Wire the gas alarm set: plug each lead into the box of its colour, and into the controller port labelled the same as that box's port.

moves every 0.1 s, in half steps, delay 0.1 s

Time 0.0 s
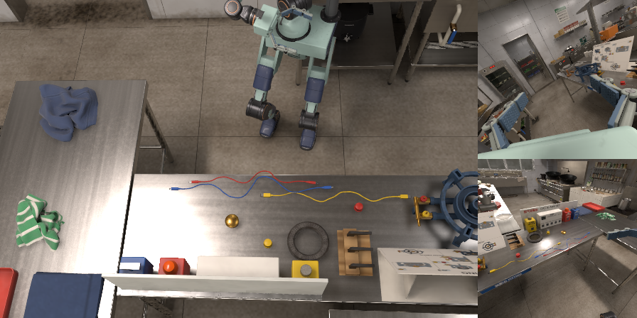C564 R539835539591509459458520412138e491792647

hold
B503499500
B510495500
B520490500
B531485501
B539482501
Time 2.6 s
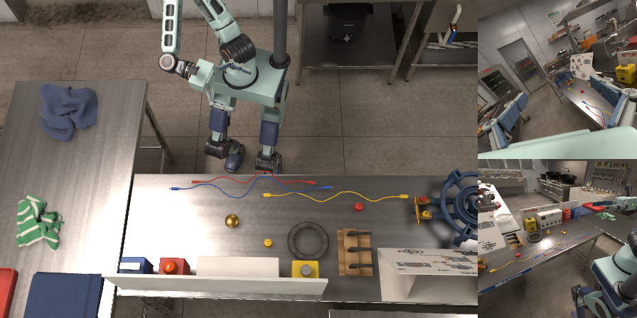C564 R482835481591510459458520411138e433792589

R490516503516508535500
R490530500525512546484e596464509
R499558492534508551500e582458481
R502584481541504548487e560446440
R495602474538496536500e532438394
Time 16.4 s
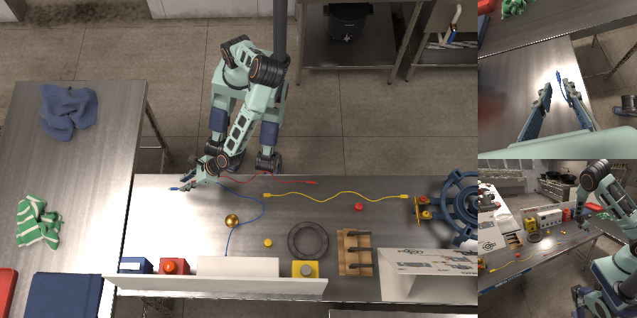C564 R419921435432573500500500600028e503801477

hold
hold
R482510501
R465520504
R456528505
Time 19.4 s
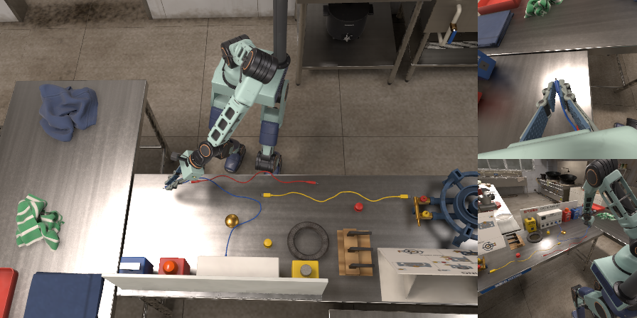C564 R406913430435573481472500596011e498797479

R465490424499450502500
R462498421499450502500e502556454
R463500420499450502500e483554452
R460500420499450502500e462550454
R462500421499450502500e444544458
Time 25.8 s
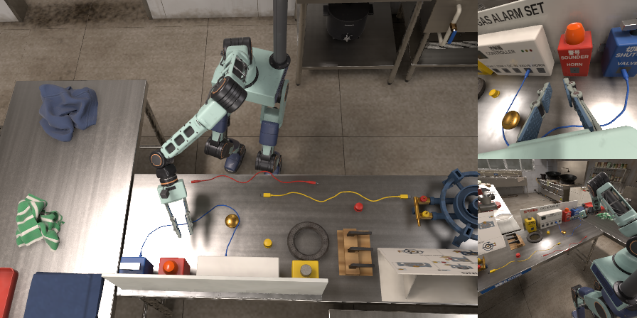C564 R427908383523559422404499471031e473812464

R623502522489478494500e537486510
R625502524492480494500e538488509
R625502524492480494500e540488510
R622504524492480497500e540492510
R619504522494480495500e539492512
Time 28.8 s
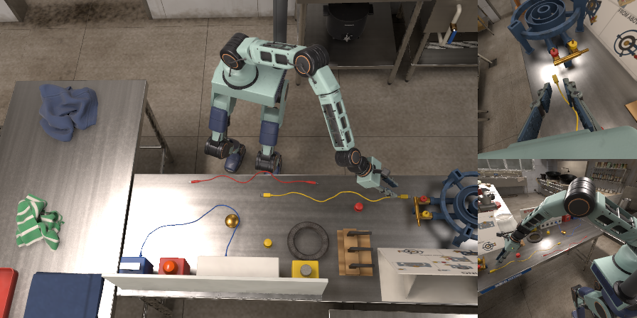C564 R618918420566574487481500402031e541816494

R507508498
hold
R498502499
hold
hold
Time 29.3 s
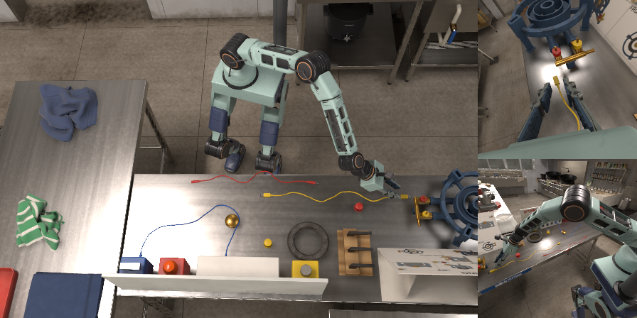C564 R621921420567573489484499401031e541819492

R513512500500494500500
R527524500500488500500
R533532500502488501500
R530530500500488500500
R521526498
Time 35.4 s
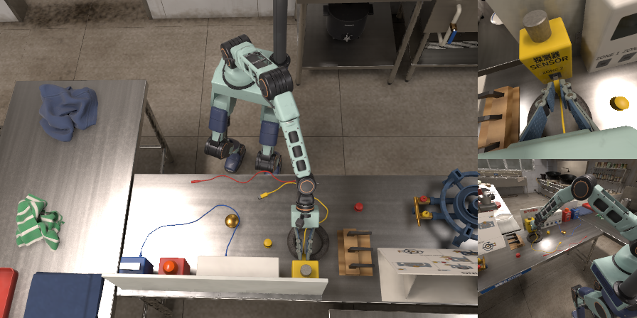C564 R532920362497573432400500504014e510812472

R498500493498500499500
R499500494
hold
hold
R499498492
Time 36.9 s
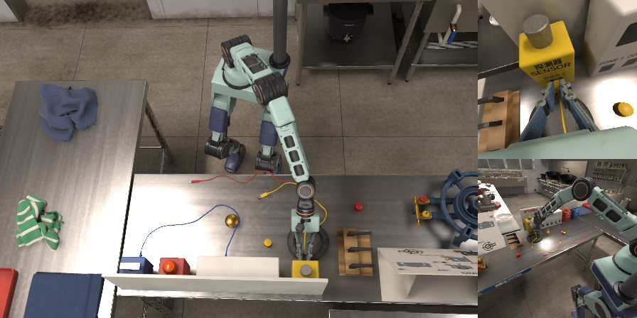C564 R532921358497574433400500504014e506815469

R499498504
hold
hold
R499498504500502500514
hold
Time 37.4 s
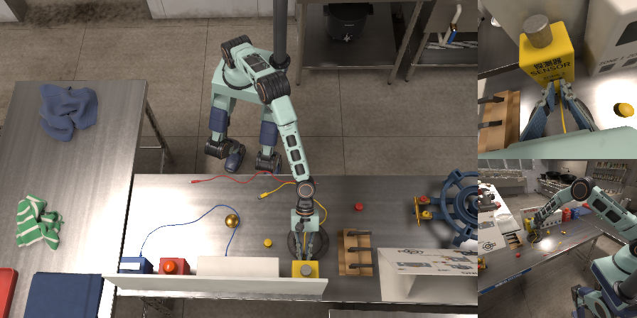C564 R532921358498573432400500504014e508814470

R500498503
hold
hold
hold
R499482514500504500500
R500462530500508500503
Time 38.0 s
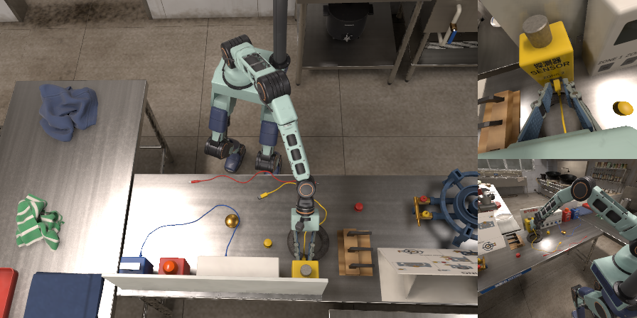C564 R532920359497573432400500505028e508814470

R499450552500516500500
R494454568502524501500
R484468591502534501500
R474486608502542501500
R468502619503548500500
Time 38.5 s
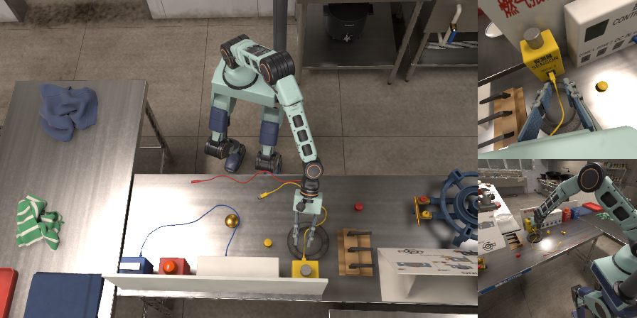C564 R530909375485573433403500523031e512801482

R463510622503552500500e531476548
R462512624502552501500
R464512625502552501500
R464512625503554500500
R463516620504552501500
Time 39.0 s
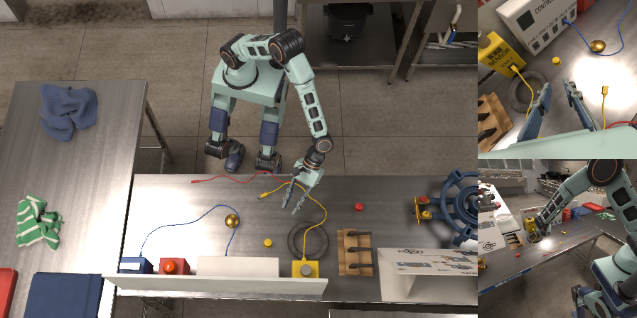C564 R520910408458573447423501563031e520793495

R464524598504546501500
R463536572503540500500
R467542538502532501500
R472544514502522501500
R483530502503512500500
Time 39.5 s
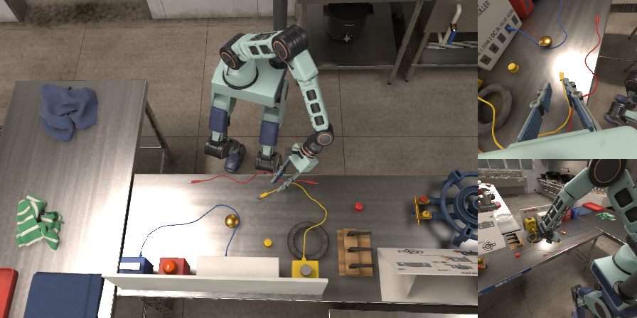C564 R511917430441574468453501588031e523795497

R493512500
R500502500
R500500500500500500500
hold
hold
R486510495500502500500
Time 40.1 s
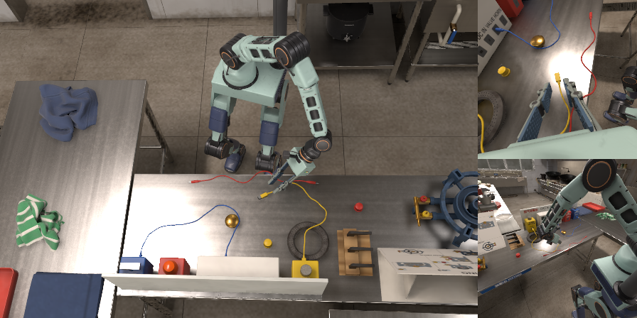C564 R508921431439574472458500591031e524798494

R471522488500504500500
R462530484500504500500
R463532482500504500500
R474528488
R485524494
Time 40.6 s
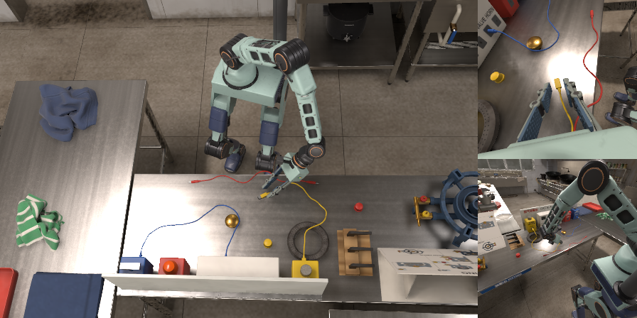C564 R501927428438574474460500592031e523801489

R492522497
R497522498
R500514497
hold
hold
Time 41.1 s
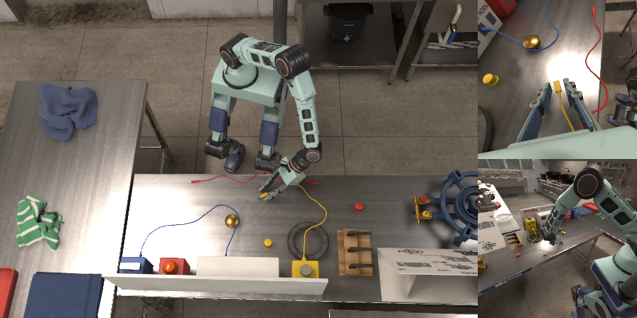C564 R499931427437573474461499592031e524805487

R501508498
R503502500500500497490
R503502500498500499490e505498506
R503502500498500499490e508500506
R503502500500500500477
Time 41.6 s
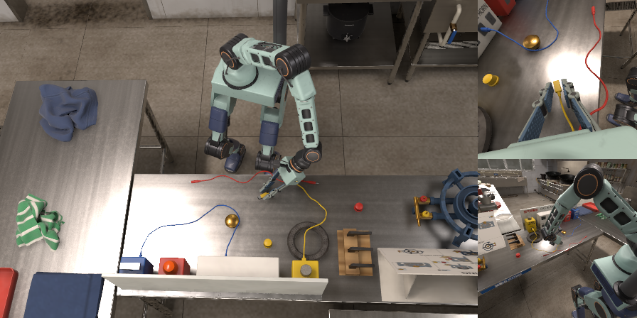C564 R499931427438574474461500592021e524804487

hold
R501500498
hold
hold
hold
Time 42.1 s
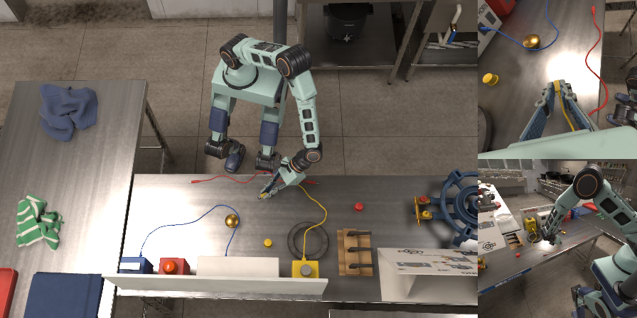C564 R499931427438574474461499592014e525805488

hold
R500480500498494499500
R498456499500488500500
R496432492500480500500
R494420478500472500500
R489432454500462500500
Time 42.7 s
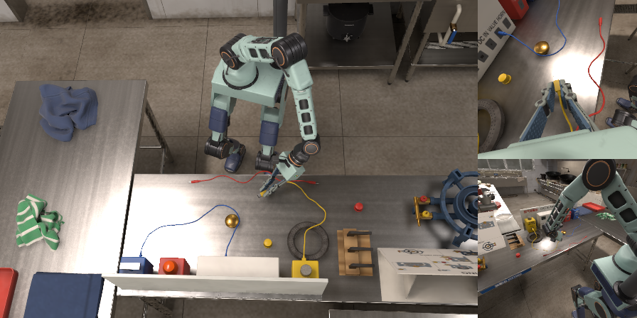C564 R499920425442574466450500587014e521797492

R483450430499454502500
R479474412499452502500
R479490402499452502500
R480498397500450500500
R480500397498450499500
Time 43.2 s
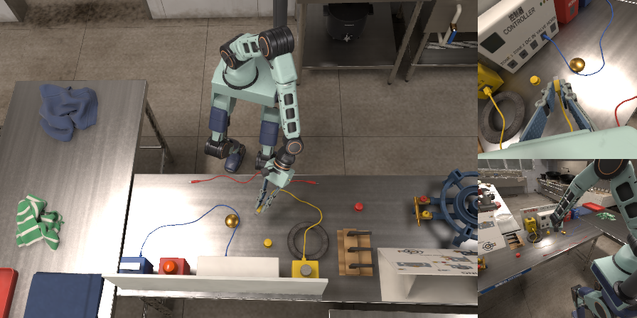C564 R494911403460574446419499558014e511789494

R477500400497452500500
R478504409500454500500e458518456
R483508420500460500500e422516447
R486514429500468500500e406518445
R493520440498474499500e411524448
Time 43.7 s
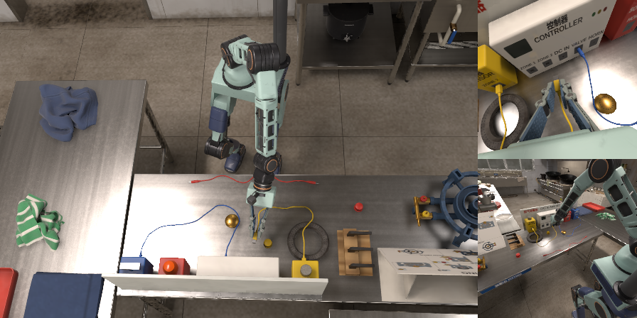C564 R489913379486574435402499520014e501793483

R496528452498480499500
R499528462498484499500
R498526469498488499500
R500518477
R502506487498498499500
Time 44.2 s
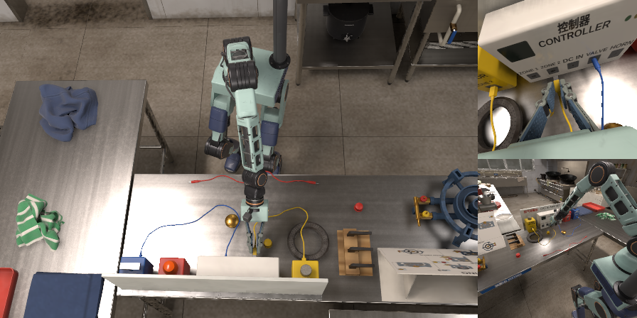C564 R488919368496574433400499505014e484801473

R502502494
R500500497
hold
hold
R500502493
R504502485
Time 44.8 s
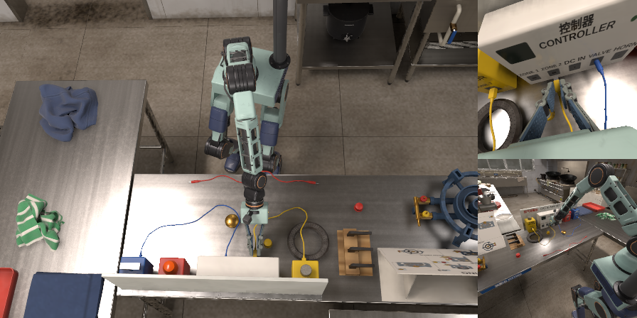C564 R488920366497574432400500504014e483802471

R504502485
R501502488
R498500489
R499500492
R500498493
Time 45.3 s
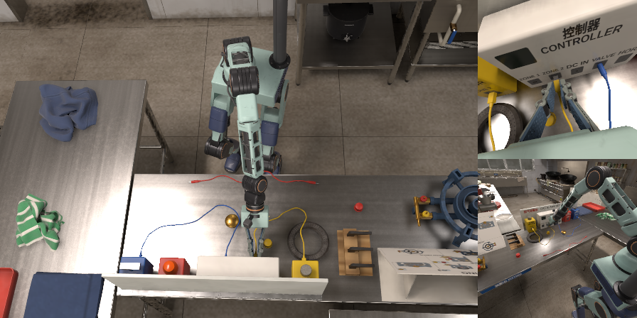C564 R488920363497574433400500504014e485804470

R499498492
hold
hold
R498498489
R499498484
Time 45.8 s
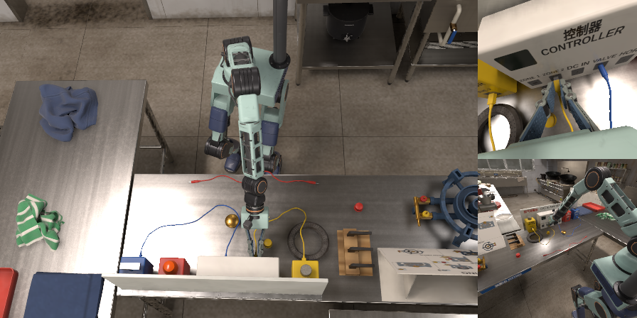C564 R488920362497574433400500504014e486805470

R499498482
R498496479
R498496476
R498496473
hold
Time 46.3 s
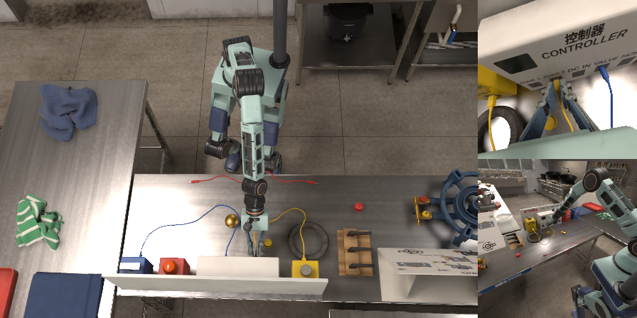C564 R488920360497575434400500504014e489806469

hold
R499498484
R498498486
R499498482
R497498478497500500500
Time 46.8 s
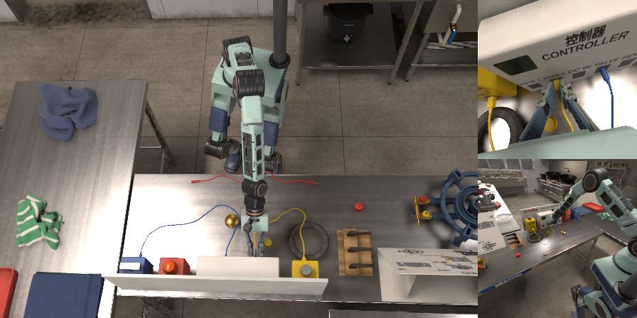C564 R488920360497575434400500504014e489807469

R498498476
hold
hold
R499498492
R499498502
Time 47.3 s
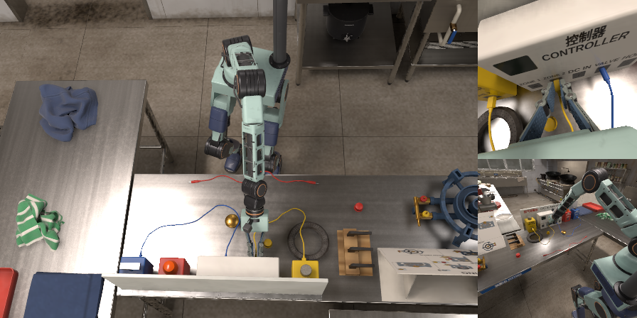C564 R488920360497575434400500504014e490807469

R499498504
hold
hold
R500498503500500500514
hold
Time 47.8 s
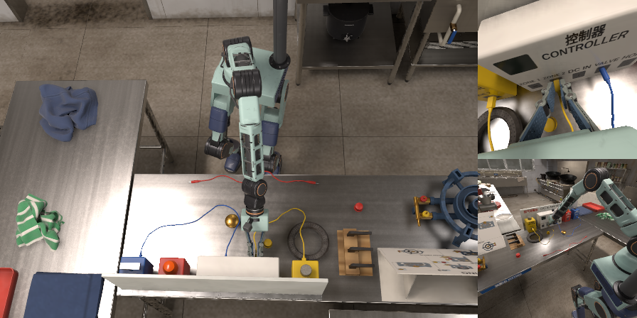C564 R488921360497574433400500504014e487806469

hold
hold
hold
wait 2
R499482514497504500500
R499464532497510500500
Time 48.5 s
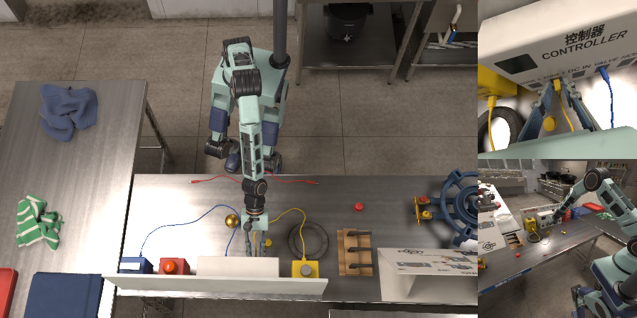C564 R488920360497574433400500504028e487806469

R496448549494518501500
R489450564493524500500
R470466580492536501500e545454556
R452484591493546502500
R444500598493552502500
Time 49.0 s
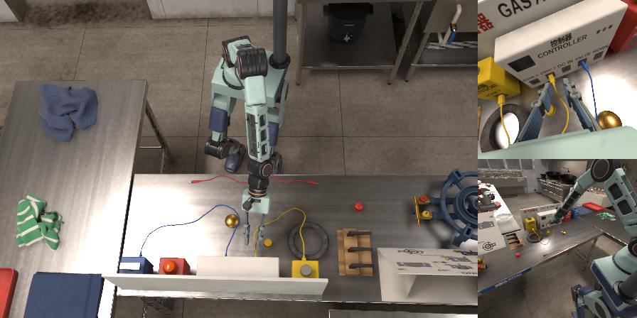C564 R485909375484570430403500523028e494793481

R437506600495554504500
R437510600498554503500
R438510599502554501500
R437510600503556500500
R439510602504556498500
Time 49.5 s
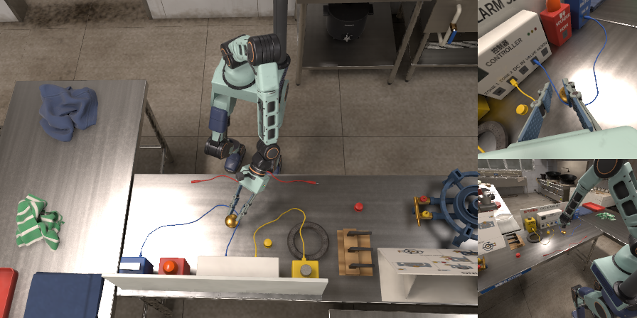C564 R469910401452567443424501565028e502789489

R439510602506554495500
R438510599506554492500
R440510600506554492500
R442512597505552494500
R446522579502546494500
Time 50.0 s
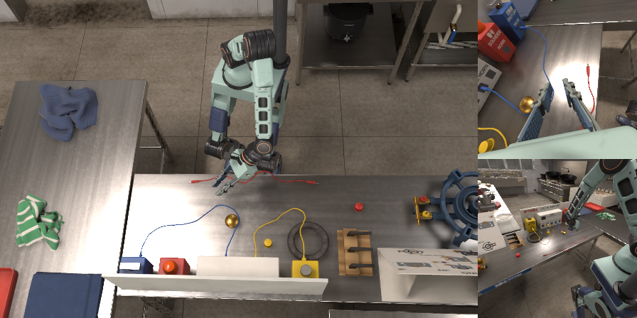C564 R453912428434571475464500593028e497786491

R452532554501538496500
R459540532502530497500
R468540516503522500500
R481526506500512500500
R493510502
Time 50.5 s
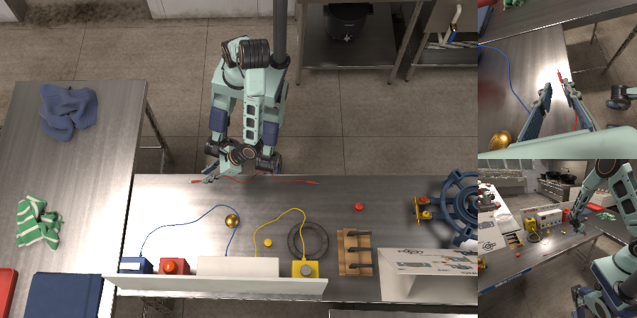C564 R441920442432573498496500600028e494791484

R500502500500500500500
hold
hold
hold
R484508501500496500500
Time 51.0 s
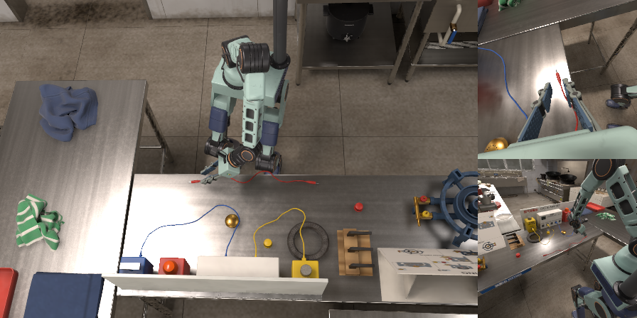C564 R440921442432573499498500600028e494792483

R470518503500492500500
R459526504500490500500
R458528506500490500500
R471526506500494500500e512520484
R485522504500496500500e515520484
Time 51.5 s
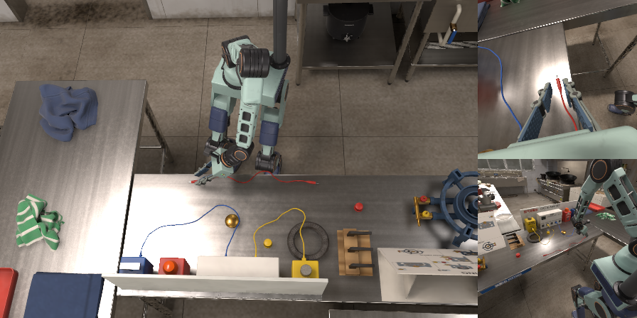C564 R432927443432573494491500600028e493795480

R493522500e511518486
R496520499
R498512499
hold
hold
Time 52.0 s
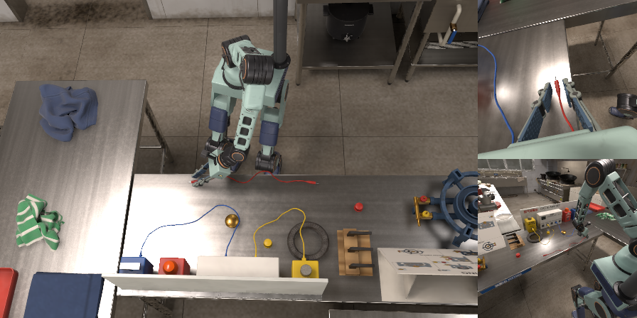C564 R430931443432573493490499599028e496799477

R500506500
R500502500498500499490
R500502500498500499490
R500502500500500500472
hold
hold
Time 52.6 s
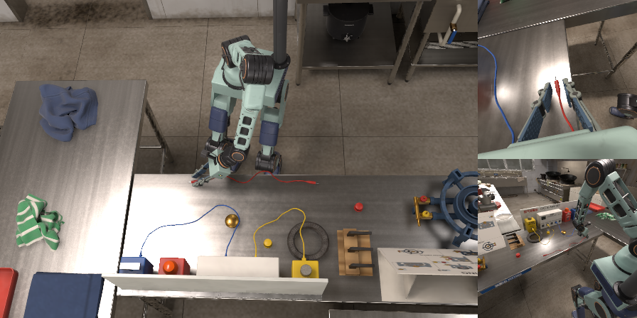C564 R430931443432573493490500599028e496799477

hold
hold
hold
hold
hold
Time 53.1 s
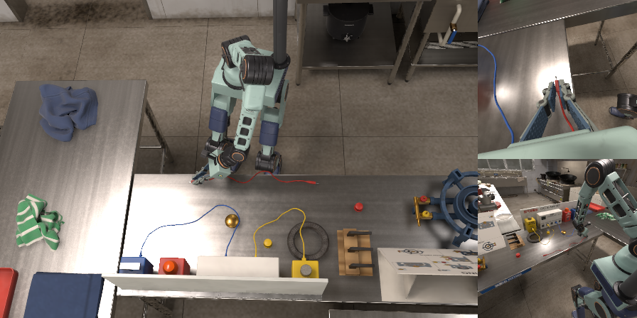C564 R430931443432573493490500599010e496799477

hold
hold
R500478500500494497500
R500452497500486497500
R498428489501476496500
R495418474502468494500
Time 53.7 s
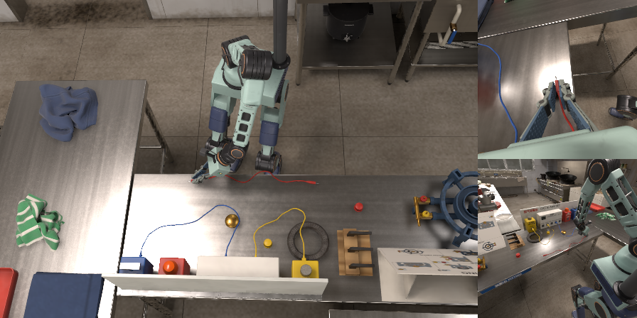C564 R430926443434574490484500599009e495794481

R487432450502460494500
R484454425502452494500
R480478407504448495500
R478492399504448495500
R478498396502446497500
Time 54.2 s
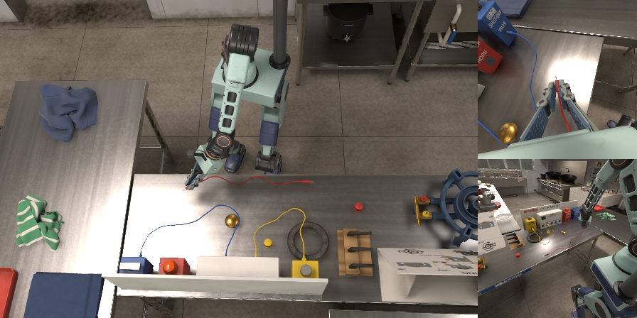C564 R426911427447578468448499585009e485783492

R478498399501448498500
R480498400500448500500
R480498400497450500500
R478496396494448501500
R481498396493448500500
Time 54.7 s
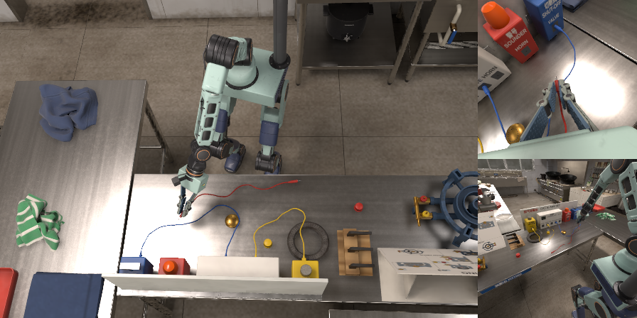C564 R421912400468580449414498551009e466787486

R482504407490454500500
R486512419489462502500
R489520434489470502500
R494528448490476500500
R497530460491484498500
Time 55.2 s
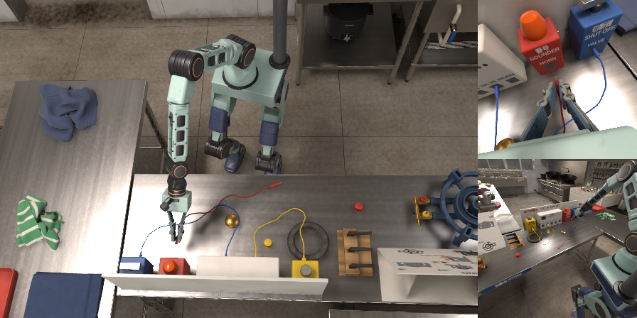C564 R416914377490576436401499514009e437800484

R498530469494490498500
R501522478498494499500
R502508487
hold
R501500498
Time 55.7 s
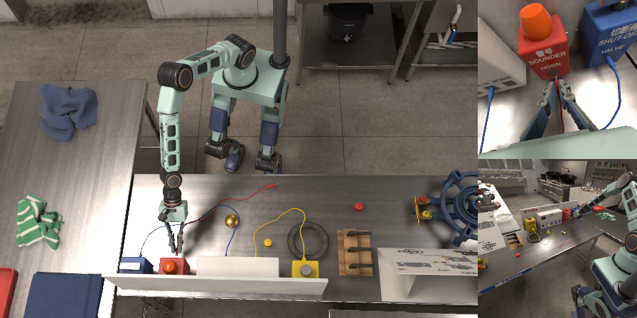C564 R416920369497574432400500504009e429810482

R501500498
hold
hold
hold
R502502494
R504502488
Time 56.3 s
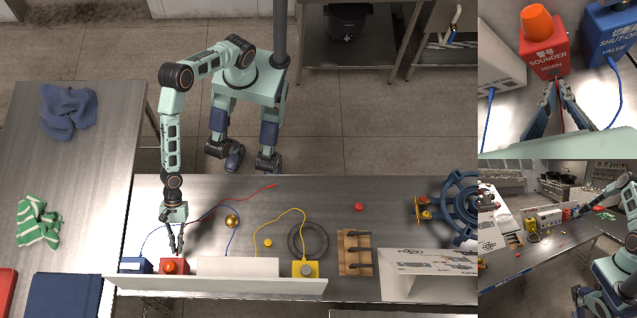C564 R416920369497574432400500504009e429810482

R502500487
R500500490
R499500492
R499500492
R500500490
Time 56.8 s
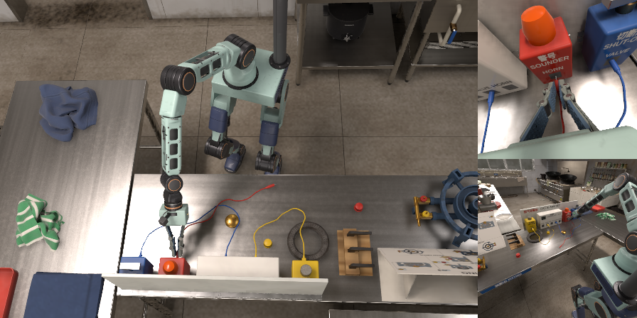C564 R416920366497574432400500504009e431811479

R502500491497500500500
R499500494
R500498497
hold
hold
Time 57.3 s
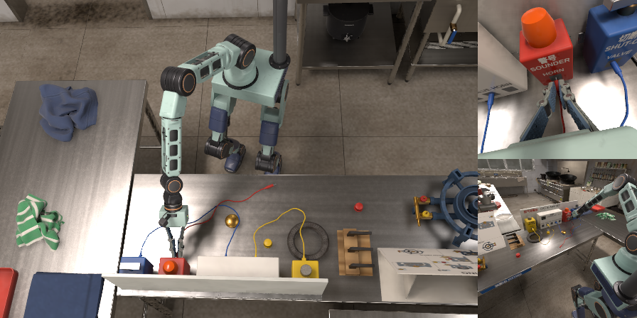C564 R416920365497573432400500504009e431812479

R499498492
R499498484
R499498482
R500496483
R498496479
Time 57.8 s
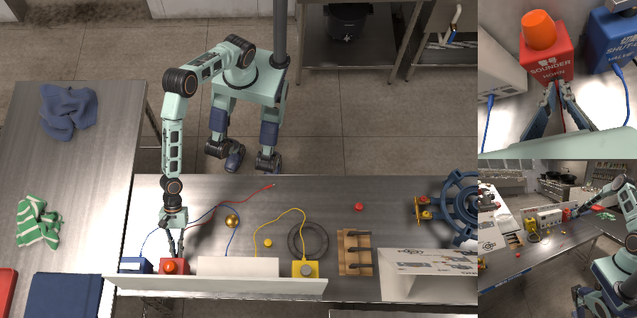C564 R416920363497574432400500504009e432813478

R499496474
hold
hold
R500496493
R500498503
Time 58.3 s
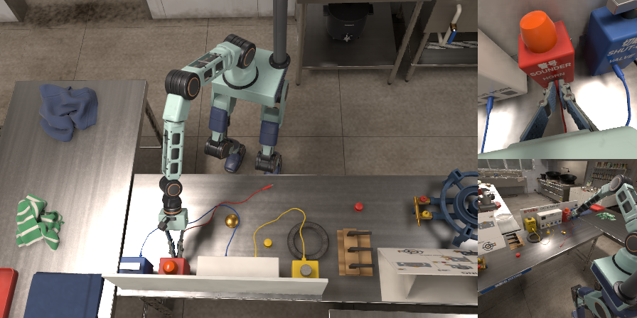C564 R416920362497574433400500504009e434813476

R501498506
hold
hold
R502498504501498498514
hold
